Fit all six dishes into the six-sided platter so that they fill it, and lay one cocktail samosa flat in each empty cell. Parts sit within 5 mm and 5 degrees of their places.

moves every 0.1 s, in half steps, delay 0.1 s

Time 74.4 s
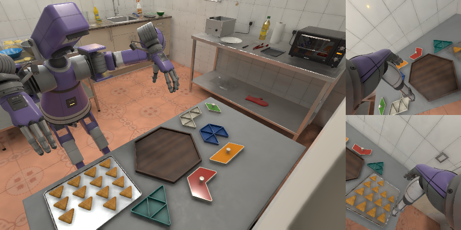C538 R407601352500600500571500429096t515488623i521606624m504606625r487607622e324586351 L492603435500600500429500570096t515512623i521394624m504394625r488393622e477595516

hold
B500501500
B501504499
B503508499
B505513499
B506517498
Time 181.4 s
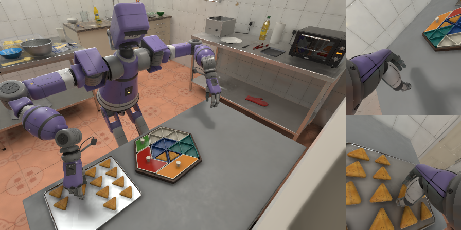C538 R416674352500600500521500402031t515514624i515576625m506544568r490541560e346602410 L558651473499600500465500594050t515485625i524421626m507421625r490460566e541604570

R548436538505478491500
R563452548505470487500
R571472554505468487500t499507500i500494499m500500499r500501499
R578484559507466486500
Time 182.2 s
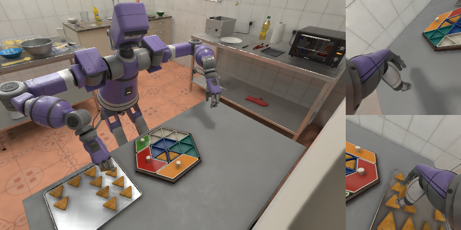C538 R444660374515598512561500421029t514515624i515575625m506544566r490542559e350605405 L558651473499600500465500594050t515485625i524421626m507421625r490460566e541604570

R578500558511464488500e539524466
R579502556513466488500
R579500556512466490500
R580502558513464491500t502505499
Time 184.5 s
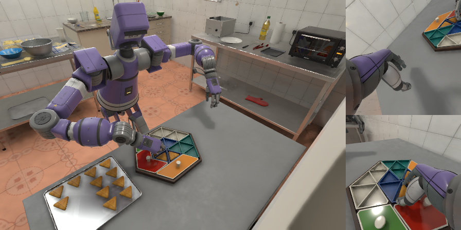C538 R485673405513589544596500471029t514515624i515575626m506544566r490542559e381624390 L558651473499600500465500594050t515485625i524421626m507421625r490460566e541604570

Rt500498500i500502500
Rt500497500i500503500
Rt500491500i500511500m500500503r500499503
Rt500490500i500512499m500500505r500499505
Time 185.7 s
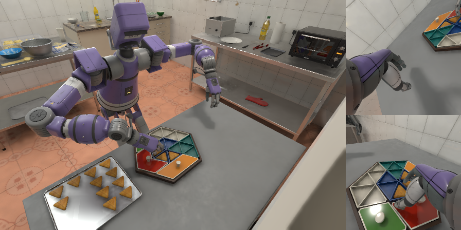C538 R479667400515591540593501464042t515507625i515585625m506544574r490540566e372618392 L558651473499600500465500594050t515485625i524421626m507421625r490460566e541604570

R422488445489528504500
R419494443490528506500
R418498441489528508500
R418500441489528508500
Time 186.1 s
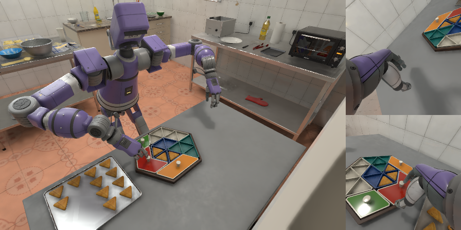C538 R462665387519594529584500445041t515509625i515585625m506544574r490540566e357610400 L558651473499600500465500594050t515485625i524421626m507421625r490460566e541604570

R418500441489530508500
R419500439491530509500
R421500440491530509500
R421500440490530511500
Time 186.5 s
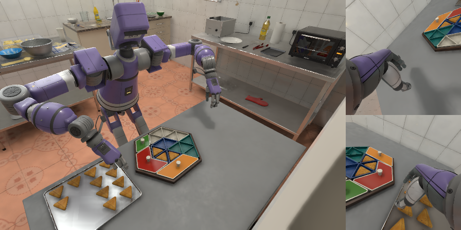C538 R444665374518597518569500428041t515509625i515585625m506544574r490540566e348603408 L558651473499600500465500594050t515485625i524421626m507421625r490460566e541604570

R420500442492528512500
R418500441492528512500e478486525
R417500438492530512500
R422500438495530511500
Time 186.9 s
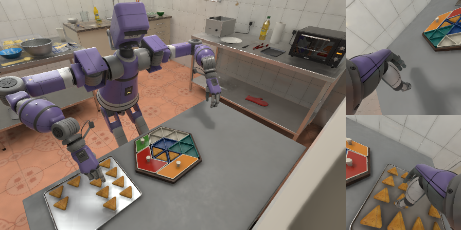C538 R426665360513599508552500415041t515509625i515585625m506544574r490540566e343599414 L558651473499600500465500594050t515485625i524421626m507421625r490460566e541604570

R421502440496530512500
R421502440494528512500
R427504445494526512500
R435508451496524512500
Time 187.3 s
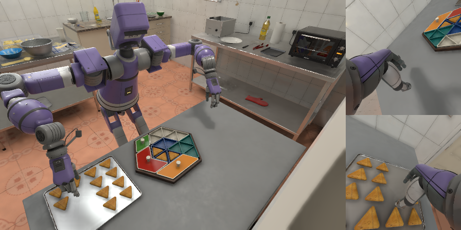C538 R409665347506600502533500405041t515509625i515585625m506544574r490540566e342597415 L558651473499600500465500594050t515485625i524421626m507421625r490460566e541604570

R447512458497520510500
R468514475497512505500
R486512488499506502500
R496504496
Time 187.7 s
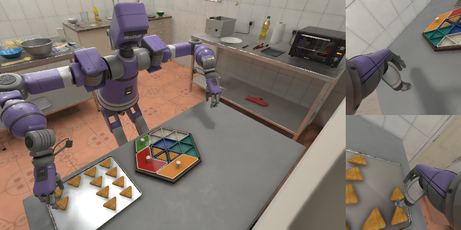C538 R399668340501600500520500402041t515509625i515585625m506544574r490540566e342598415 L558651473499600500465500594050t515485625i524421626m507421625r490460566e541604570

hold
R500500500499500502500
hold
hold
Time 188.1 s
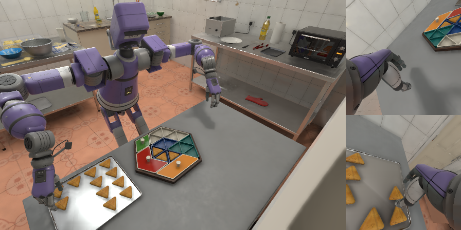C538 R399668339500600500520500402041t515509625i515585625m506544574r490540566e342598414 L558651473499600500465500594050t515485625i524421626m507421625r490460566e541604570

hold
R505508503
R512518504
R516532504
R517540502
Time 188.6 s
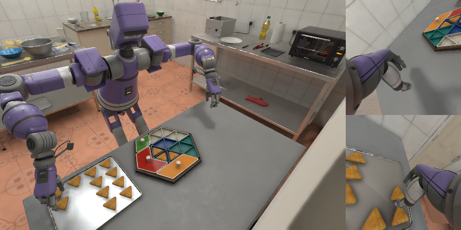C538 R400671340500600500520500402041t515509625i515585625m506544574r490540566e343599413 L558651473499600500465500594050t515485625i524421626m507421625r490460566e541604570

R511538501
R504528502
R499514502
R500506500
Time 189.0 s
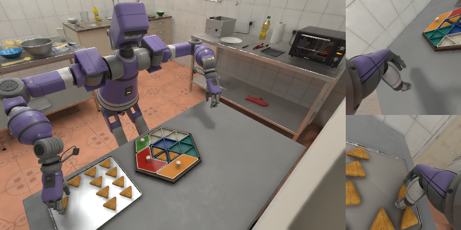C538 R402678340500600500520500402041t515509625i515585625m506544574r490540566e345601411 L558651473499600500465500594050t515485625i524421626m507421625r490460566e541604570

hold
Rt500501500i500497500
Rt500503500i500495500
Ri500495500
R500500500t500504500i500495500
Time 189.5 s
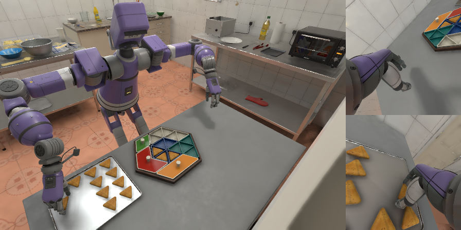C538 R402678340500600500520500402038t515510625i515581625m506544574r490540566e345601411 L558651473499600500465500594050t515485625i524421626m507421625r490460566e541604570

Rt500504500i500495500
Ri500495500
Rt501501500i501498500
Rt501505500i501495500m500500498r500500498
Rm500500497r500500497
Rt500506499i500494499m500500497r500500497
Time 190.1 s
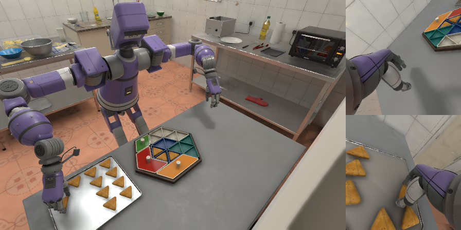C538 R402678340500600500520500402033t515513625i515577625m506544573r490540565e345601411 L558651473499600500465500594050t515485625i524421626m507421625r490460566e541604570

R500498500t500506499i500494499m500500497r500500497
R502488501i501493499m500500497r500500497
R505474503501498498500t500506500i501494500m500500497
R514456512501494498500m500500497r500501498
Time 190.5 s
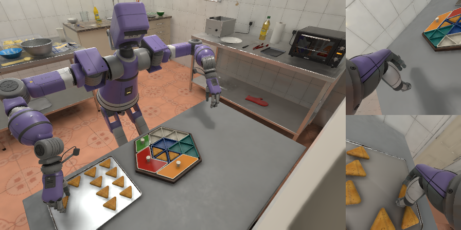C538 R402676340500600500520500402032t515514624i515576625m506544569r490540561e344601411 L558651473499600500465500594050t515485625i524421626m507421625r490460566e541604570

R527442522502490496500
R547444540501486494500
R563456552502480492500
R573474559505476491500e501508498
